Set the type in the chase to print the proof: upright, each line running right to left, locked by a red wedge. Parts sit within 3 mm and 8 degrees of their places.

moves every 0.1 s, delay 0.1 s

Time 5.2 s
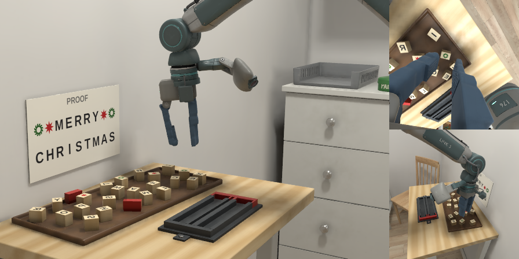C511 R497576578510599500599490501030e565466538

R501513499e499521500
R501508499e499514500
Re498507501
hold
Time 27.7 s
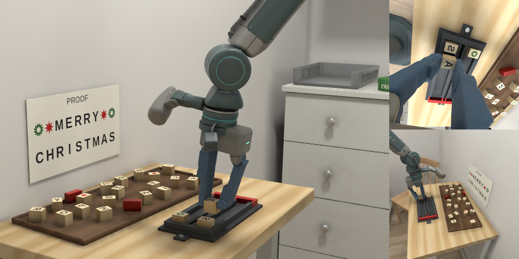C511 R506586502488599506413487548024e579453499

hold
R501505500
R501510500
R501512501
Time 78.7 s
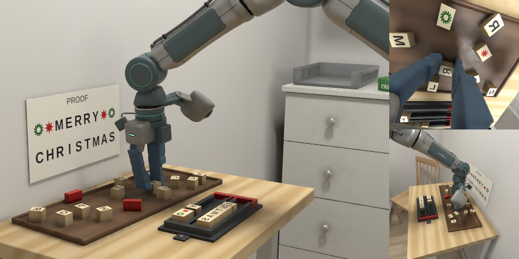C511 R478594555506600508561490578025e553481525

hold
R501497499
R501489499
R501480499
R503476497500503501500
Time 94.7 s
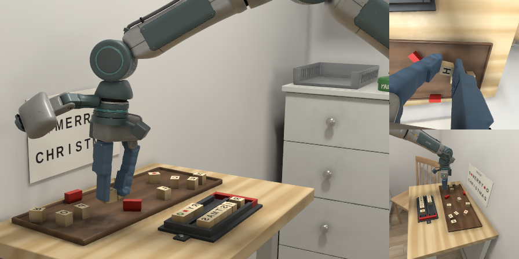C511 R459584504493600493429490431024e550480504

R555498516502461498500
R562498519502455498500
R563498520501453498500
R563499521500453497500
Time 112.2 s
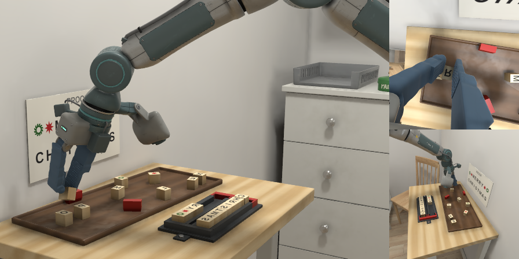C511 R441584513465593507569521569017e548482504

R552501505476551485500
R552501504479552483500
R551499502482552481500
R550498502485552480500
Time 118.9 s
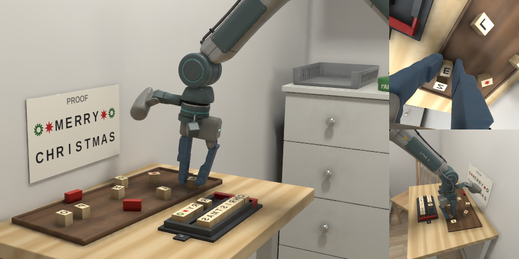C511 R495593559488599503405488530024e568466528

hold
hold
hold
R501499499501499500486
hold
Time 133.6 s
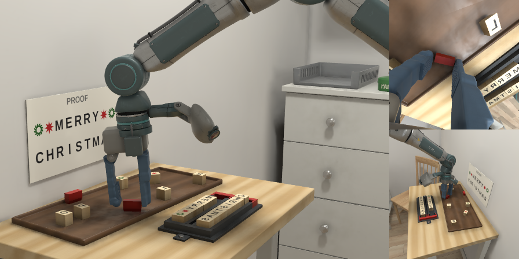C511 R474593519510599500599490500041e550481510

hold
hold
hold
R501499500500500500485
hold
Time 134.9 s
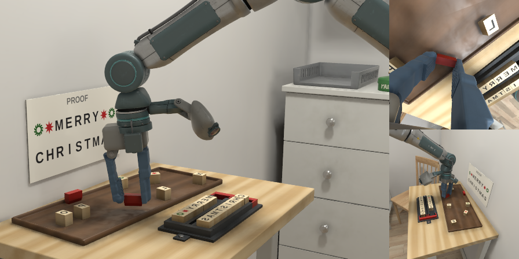C511 R474589519510600500600490500035e551480510

R515482503500504500500
R525490505500507500500
R537495506500509500500
R549498508500512500500
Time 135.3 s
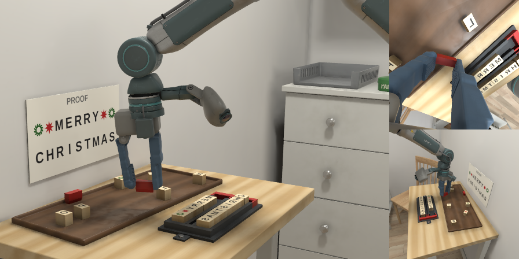C511 R480584520509600499599490495035e556473510

R555498509500514500500
R557498509499514499500
R557499509499514498500
R556500509499515498500
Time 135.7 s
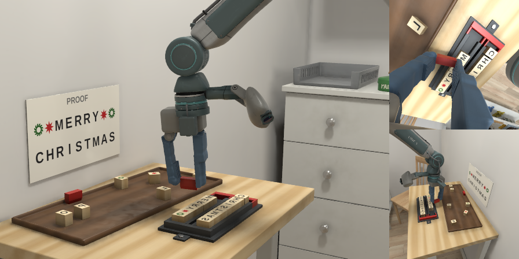C511 R504583524509600497596491474035e570461512

R552501509500514499500
R546501508500512499500
R536502506500509499500
R524503504500506499500
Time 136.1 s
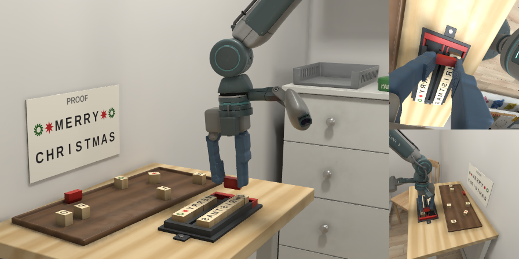C511 R525584528509599495589490456035e582453514

R513503502500503499500
hold
hold
R501499499
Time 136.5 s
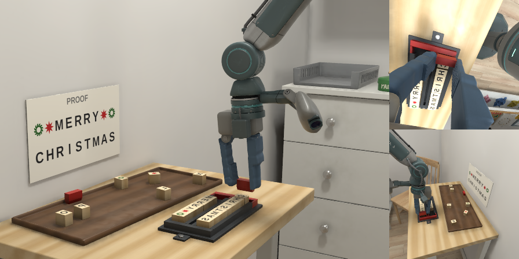C511 R529586529509599494587489452035e585451514

hold
R501500500
R500503500
R500506500
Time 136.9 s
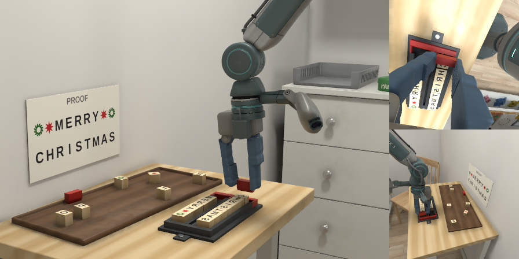C511 R529586529509599494587489452035e585451514

R501507500
R501506500
R501503499
R500501498
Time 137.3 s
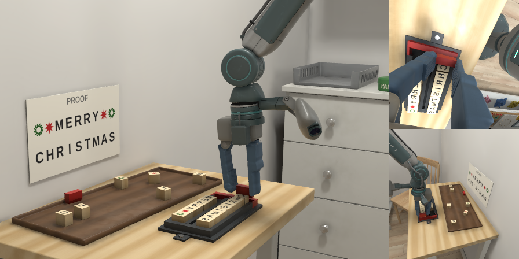C511 R529589529509599494587489452035e583452515

hold
R500499498
R499499497
R499500497
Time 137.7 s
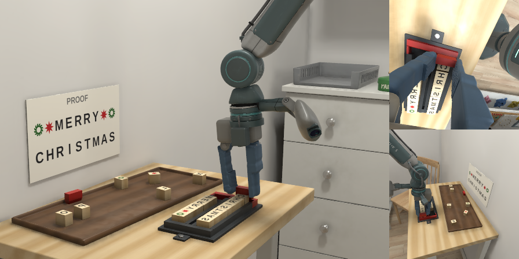C511 R529589528509599494587489452035e582453515

R500503498
R501506499
R501507500
R501508500
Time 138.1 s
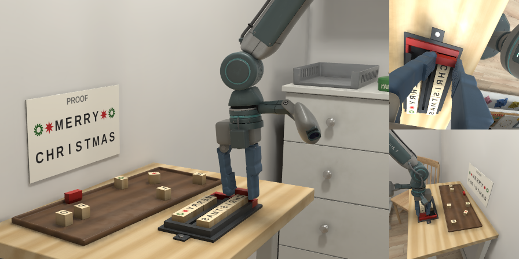C511 R529590528509599495587489452034e581453515

hold
hold
hold
R501504499499500499510
R501504499499500499506
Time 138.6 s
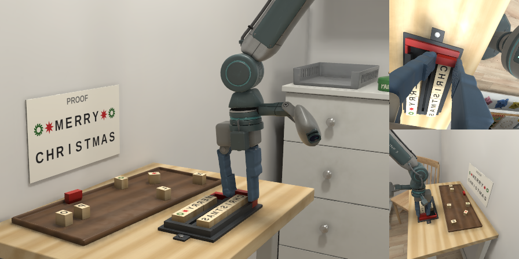C511 R529591528509599495587490452034e581454515

hold
hold
hold
hold
R500500500
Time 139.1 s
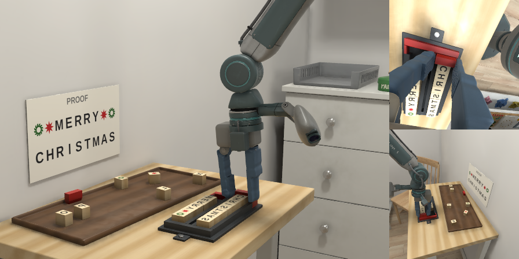C511 R529592528509599495587489452038e580454515

R501490500500499501500
R501481502501500502500
R499482507502500504500
R496490513503500506500
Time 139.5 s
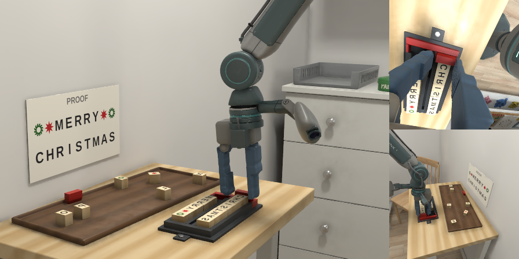C511 R529590528509599495587489452041e583452514

R494498517504500506500
R495502516503500505500
R497505510502500503500
R499507503
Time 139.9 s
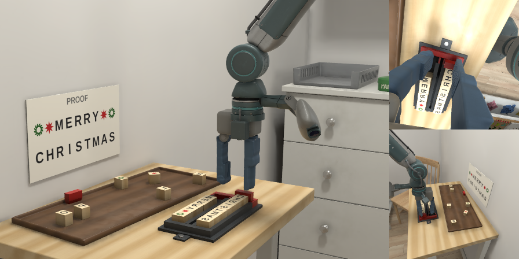C511 R526587534501600499588499452041e586451515

R501509500
R501512499
R501515499
R501514499
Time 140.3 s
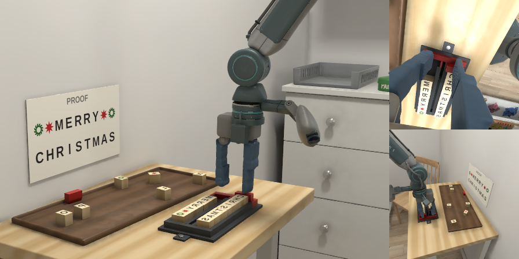C511 R526590535499600500588501452041e584452516

R501512500
hold
hold
R501496500501500500490
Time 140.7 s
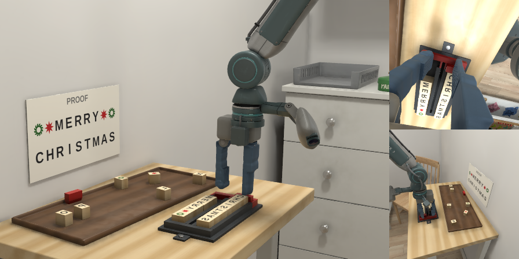C511 R526590535499600499588501452041e583452516

R501482500
R499479502501498500500
R496486505500496500500
R486496513500492499500
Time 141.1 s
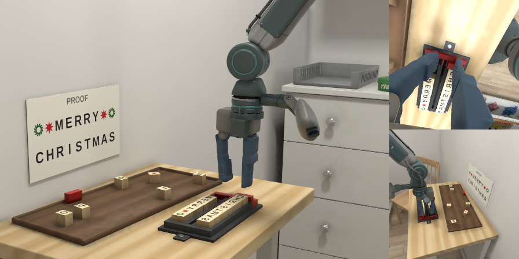C511 R525585535499600500588501453031e587450515

R476499520500488498500
R466499528501483498500
R460498535501479498500
R456498539501478497500
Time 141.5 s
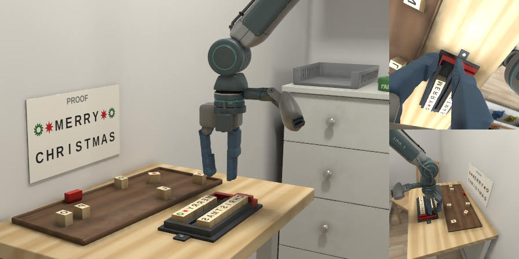C511 R515585543501600500595499468031e580455519

R455499539501478497500
R455500538500477498500
R456500537500478498500
R461502533501480498500
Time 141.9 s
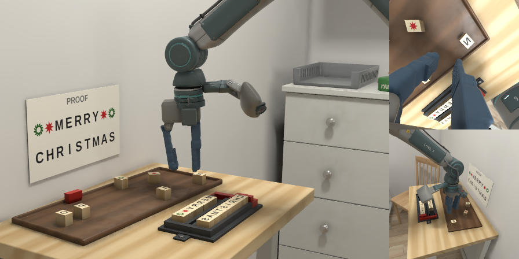C511 R496585559506600501600494502031e566468528

R467503528501483498500
R476504520500488499500
R485504512500493500500
R494502505
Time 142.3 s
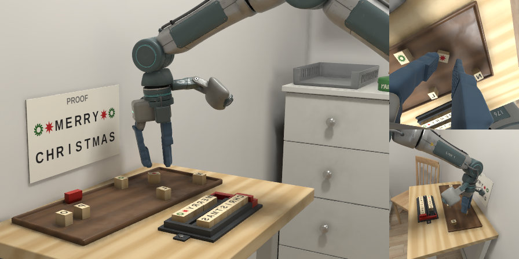C511 R481586571510600502596490527031e555483535

hold
hold
hold
hold
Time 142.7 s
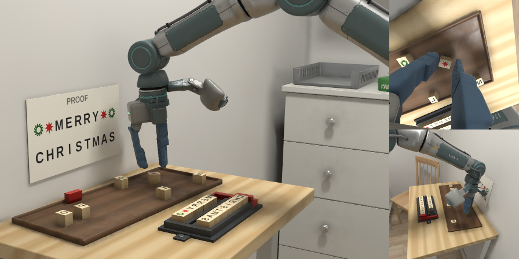C511 R479587573509600502595490529031e554485535

hold
R500499499
hold
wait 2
R501504500
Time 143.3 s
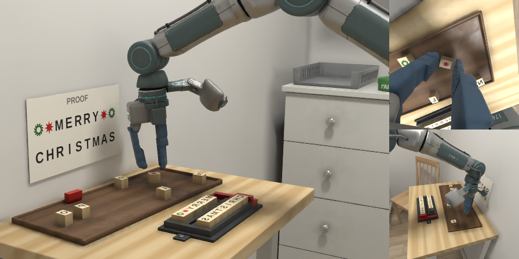C511 R479587572509600502595491529031e554486535

R502510500
R502513500
R501511500
R501508499
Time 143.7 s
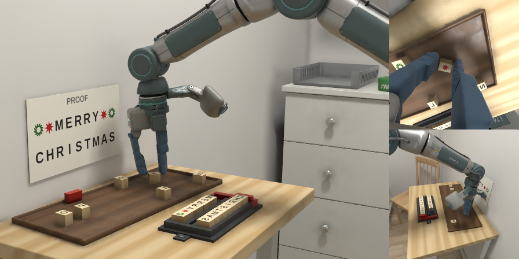C511 R479591573509600502595491529031e553487536

R501505499
hold
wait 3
R501499500500501500485
hold
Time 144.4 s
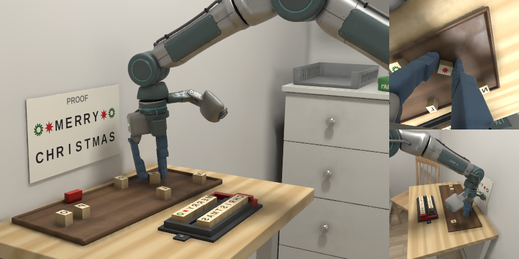C511 R479594572509600502595491529031e552488536

hold
hold
hold
hold
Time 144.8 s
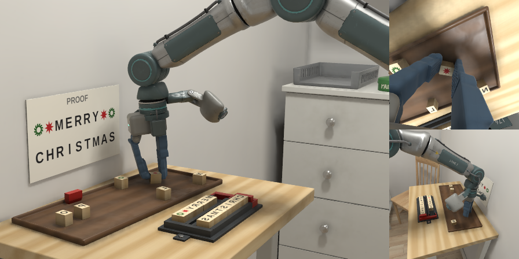C511 R479594573509600502596490528024e552488536

R501497499
R501489499
R501480499
R504476496500501500500
R508479491500504500500
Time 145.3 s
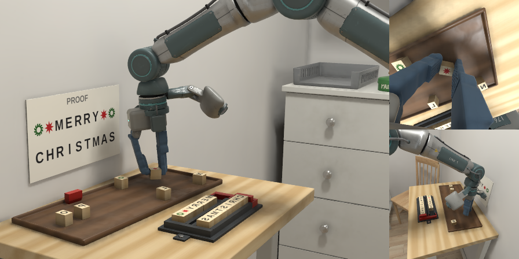C511 R479591572509600502596491528024e553486536

R516486482500510500500
R524493472500515500500
R534497459499521500500
R541498450499526499500
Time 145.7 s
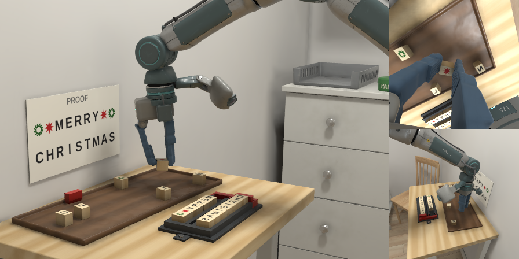C511 R484584567509600502598491518024e559477531

R545499446499529498500
R544500447499528498500
R539501452498525498500
R532502460498521498500
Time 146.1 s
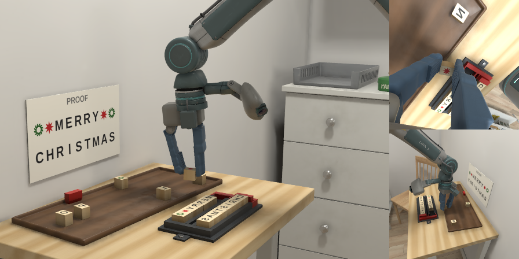C511 R503584544510600498596490475024e570463521

R523504472498515498500
R514504482499509499500
R507502492
R503499497500502500500
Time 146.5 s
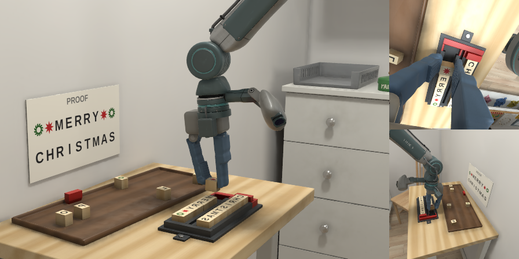C511 R513586532511599494588488455024e575458516

hold
hold
R501505501
R501510501
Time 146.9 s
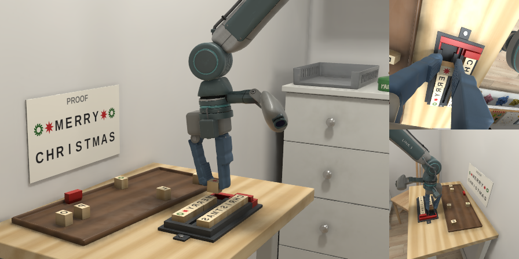C511 R514586531511599494587488452024e575458516

R501512501
R501509500
R501507499
R500505499
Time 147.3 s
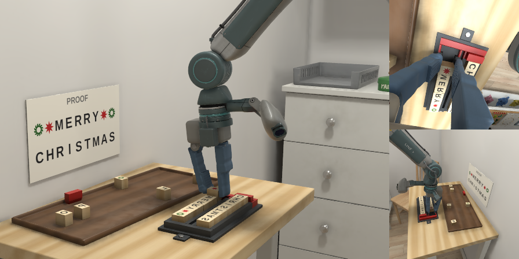C511 R514591531511599494587488452024e572460517

R500503498
R499501498
R500500498
hold
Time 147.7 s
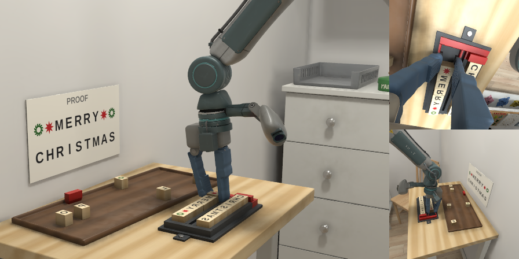C511 R514593530511599494587488452024e571460517

hold
R501500500500500500510
R501500500500500500506
hold
hold
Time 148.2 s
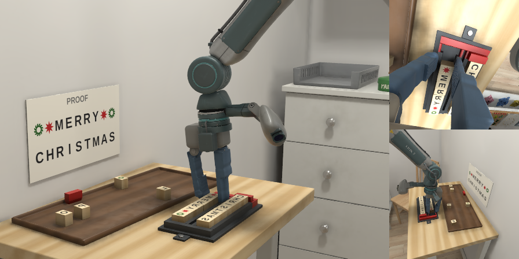C511 R514593530511599494587488452033e571460517

R501495500
R501485500
R499478501
R497478502
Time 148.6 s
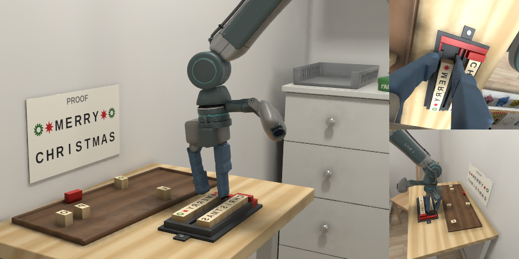C511 R514590530511599494587488452030e572459516

R489485507500501500500
R479492513500503500500
R468498519500504500500
R458500525500505501500
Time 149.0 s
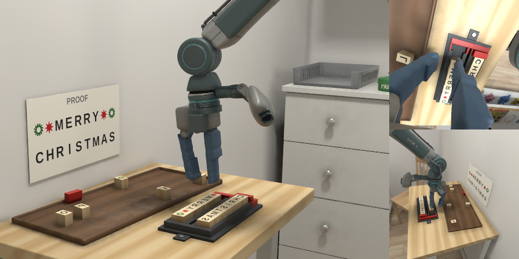C511 R507584534511599493586488450030e573459517

R453499528501506501500
R452499529501506501500
R451499529501506502500
R451500529501506502500
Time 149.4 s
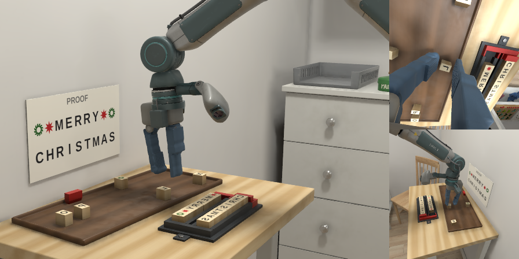C511 R486584545510599493581488443030e561471523

R454502527501506502500
R460504524501505502500
R469504518501504501500
R480504512
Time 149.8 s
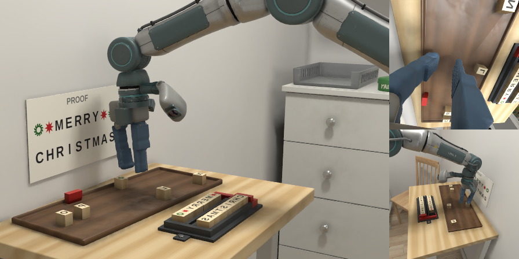C511 R469585555508599493577489437030e549489530

R489504506501501501500
hold
hold
R502498500500500501500
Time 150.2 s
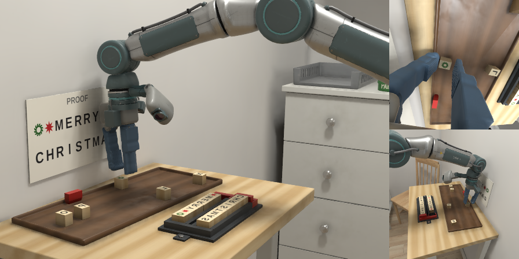C511 R463587558508599493576490435030e545498532

hold
hold
hold
R501504500
R501509500
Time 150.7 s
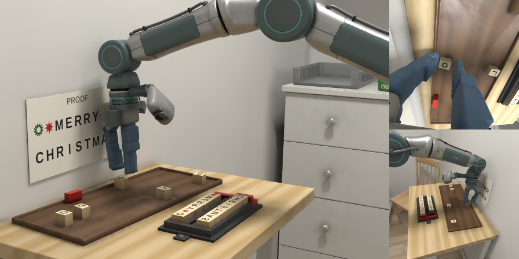C511 R463587559507600493576490435030e545498532

R501512500
R501511500
R501509500
R501505500
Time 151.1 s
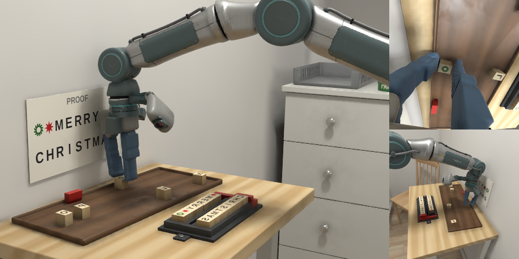C511 R463592559507600493576490435030e544500532

R501501500
hold
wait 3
R502498500
hold
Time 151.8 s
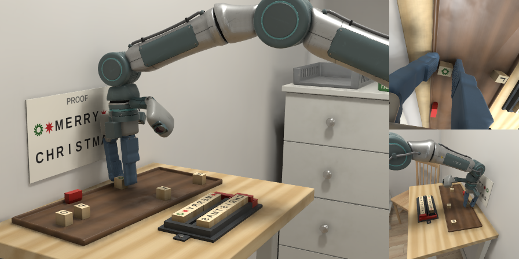C511 R463594559507600493576490435030e544500532

hold
hold
R501499500500500500485
hold
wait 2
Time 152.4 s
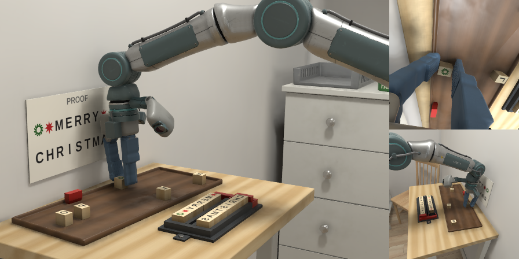C511 R463594559507600493576490435028e544500532

hold
hold
R502493500
R502484500
R503477499
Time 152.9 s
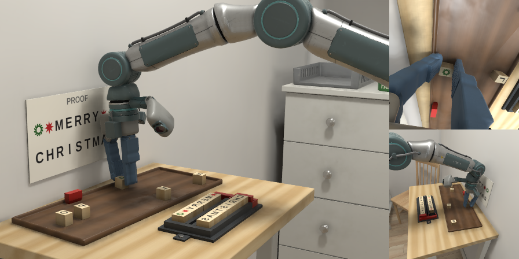C511 R463594559507600493576490435024e544500532

R506477497500499500500
R515482493
R525489489499497500500
R536495485499496499500
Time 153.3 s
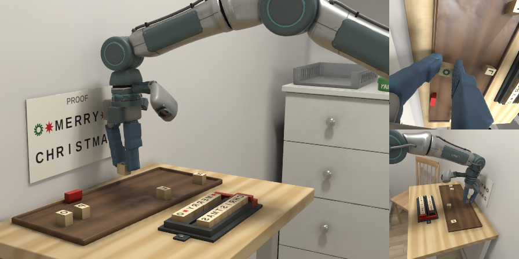C511 R466585558507600494576490436024e547493531

R546498480499495499500
R553498477500494499500
R555497476500494499500
R555499476499494498500
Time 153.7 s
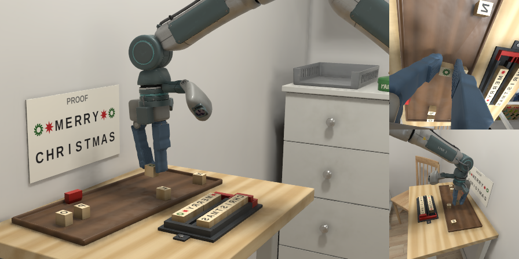C511 R483584550507600494581490442024e559475526

R554500476499494498500
R551501477499495498500
R544501480499495498500
R534503485499496499500
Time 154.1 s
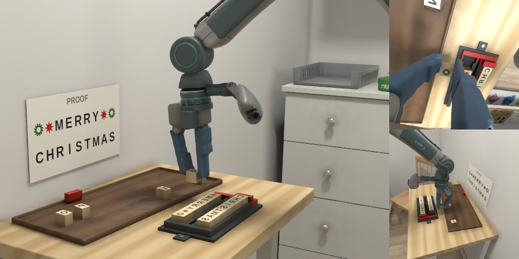C511 R503584542509599494585489448024e572461520

R523504490499498499500
R513503495
R506501498500499499500
hold
